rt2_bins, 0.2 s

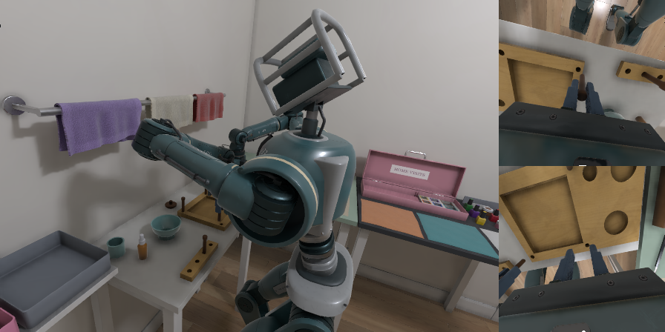R 341 -271 124, -1 0 -100, 1 -100 0, 30. L 311 -89 97, 0 -1 -100, 0 100 -1, 15. Base. Camera -52 633 586, 32 -88 -36, -92 -38 10

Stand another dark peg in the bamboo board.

0 128 128 128 128 128 128 186 125 120 125 128 128 128 233 128 128 128
